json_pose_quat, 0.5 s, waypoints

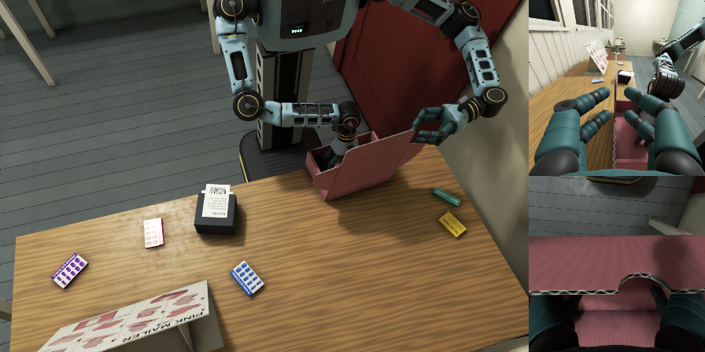R 417 55 20, 20 2 -98, -8 100 0, 101, tips 18 -59 131, 19 58 131, -19 58 131, -19 -57 131. L 507 201 279, 8 -98 -18, -100 -8 2, 17, tips 19 17 131, 19 -17 131, -19 -17 131, -19 18 131. Base. Camera 1014 -392 1140, -48 13 -87, 26 97 0
{"right": {"position": [0.417, 0.055, 0.020], "rotation": [0.103, -0.042, 0.994, 0.005], "gripper": 0.101, "thumb": [0.018, -0.059, 0.131], "index": [0.019, 0.058, 0.131], "middle": [-0.019, 0.058, 0.131], "ring": [-0.019, -0.057, 0.131]}, "left": {"position": [0.507, 0.201, 0.279], "rotation": [0.440, 0.571, -0.514, 0.465], "gripper": 0.017, "thumb": [0.019, 0.017, 0.131], "index": [0.019, -0.017, 0.131], "middle": [-0.019, -0.017, 0.131], "ring": [-0.019, 0.018, 0.131]}, "base": [0.000, 0.000, 0.000]}

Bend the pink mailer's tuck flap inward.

{"right": {"position": [0.417, 0.055, 0.015], "rotation": [0.103, -0.042, 0.994, 0.006], "gripper": 0.099, "thumb": [0.019, -0.058, 0.131], "index": [0.019, 0.059, 0.131], "ring": [-0.019, -0.058, 0.131]}, "left": {"position": [0.506, 0.173, 0.278], "rotation": [0.335, 0.485, -0.588, 0.555], "gripper": 0.006, "thumb": [0.019, 0.015, 0.131], "index": [0.019, -0.015, 0.131], "middle": [-0.019, -0.015, 0.131], "ring": [-0.019, 0.015, 0.131]}}
